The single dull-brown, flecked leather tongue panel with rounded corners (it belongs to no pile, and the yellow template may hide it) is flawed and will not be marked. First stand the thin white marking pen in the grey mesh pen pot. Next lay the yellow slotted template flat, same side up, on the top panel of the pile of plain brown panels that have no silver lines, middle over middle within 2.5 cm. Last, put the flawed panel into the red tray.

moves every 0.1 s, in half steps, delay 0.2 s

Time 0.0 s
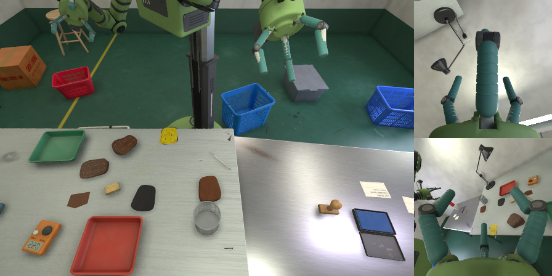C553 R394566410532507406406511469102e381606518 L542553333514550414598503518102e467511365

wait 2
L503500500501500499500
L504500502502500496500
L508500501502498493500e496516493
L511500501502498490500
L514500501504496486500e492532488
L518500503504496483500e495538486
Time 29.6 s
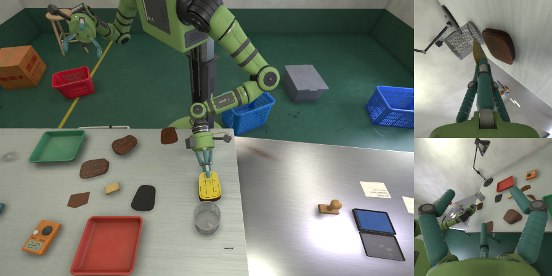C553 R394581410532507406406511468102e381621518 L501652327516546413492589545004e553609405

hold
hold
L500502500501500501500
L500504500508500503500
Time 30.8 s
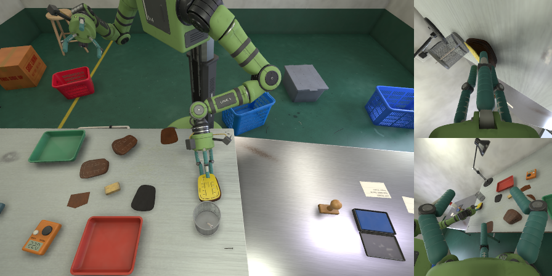C553 R394582410532507406406511468102e381621518 L500659332514564425488577563028e554608403

hold
hold
hold
L498478510
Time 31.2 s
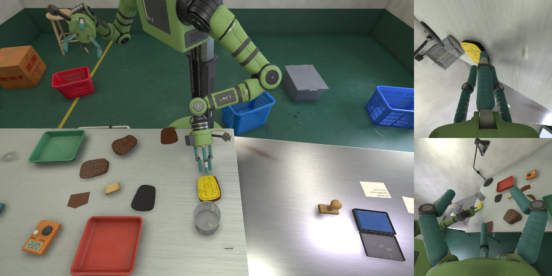C553 R394582410532507406406511468102e381621518 L499659336514567427488574566028e555608405

L493454519
L481430536501502501500
L463422549503504500497
L436440560506506500500
L408466565508510501495
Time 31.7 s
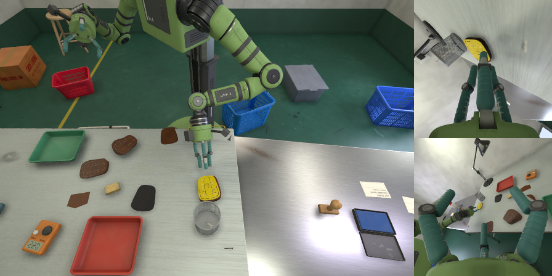C553 R394581410532507406406511468102e381621518 L498653339513567427488574566028e556607405

L390488566511512501500
L383500567513512502500
L384508565514512501500
L390518566513512502497
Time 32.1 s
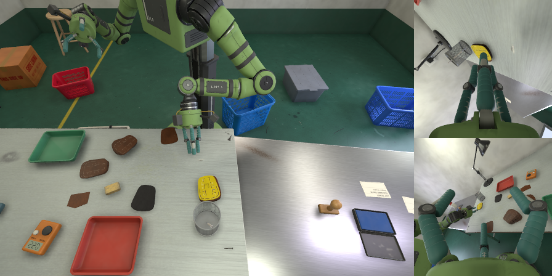C553 R394581410532507406406511469102e381621518 L486646349510570430491571570023e548613402

L401534561513514502500
L415548554513514502500
L434554543511512501500
L453550531508508501500
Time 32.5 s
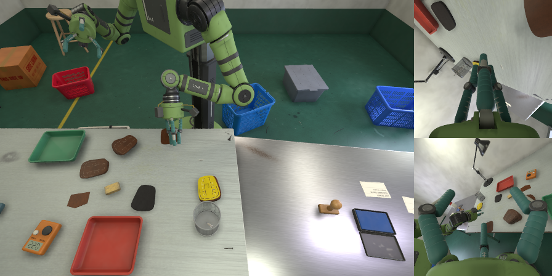C553 R394581410532507406406511469102e381621518 L468648360505575434495566575020e532625402

L473536518
hold
L497506503501502501500
hold
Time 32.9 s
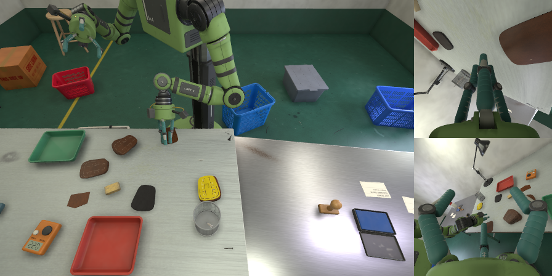C553 R394581410532507406406511469102e381621518 L458656366502578438499562578020e525629405

hold
hold
L500514500
L500528503e506498500
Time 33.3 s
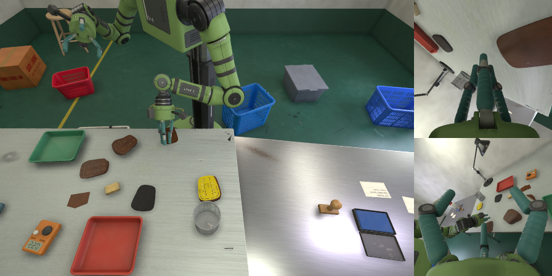C553 R394582410532507406406511469102e381621518 L458657366501579438499562579020e525629405

L498538507
L498536510
L499526517
L499514523
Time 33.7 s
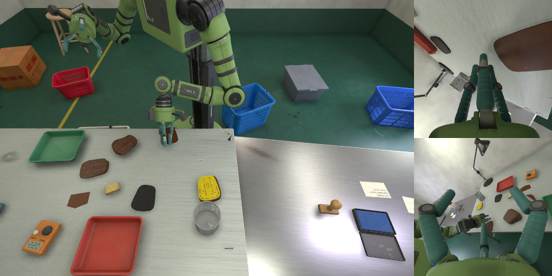C553 R394582410532507406406511469102e381621518 L458660367501579438499562579020e526629405

L500504527
L500502530
L501502531
L500502530
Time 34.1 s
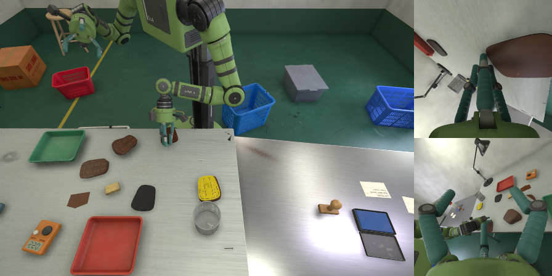C553 R394581410532507406406511468102e381621518 L458663369501579438499562579020e526629407

L500502521
hold
hold
hold
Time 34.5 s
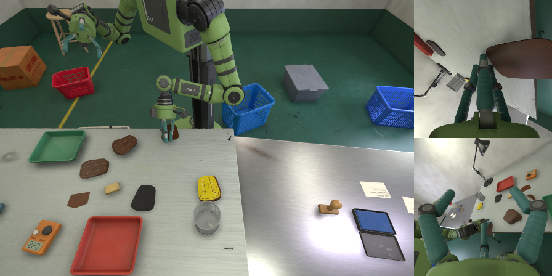C553 R394582410532507406406511468102e381621518 L457663374500579438499562579020e526630410

L501476504494500500500
L501454513486500499509e493506519
L500450545474500501500e494512569
L502466584467498499516e501512622
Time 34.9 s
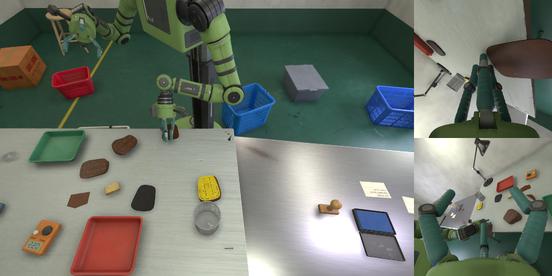C553 R394582410532507406406511468102e381621518 L458662375501578437499563578020e526630410

L504488616462498499500e509500663
L504502631459498499506e511484669
L503524623457500500500e510478635
L501544603459502499500
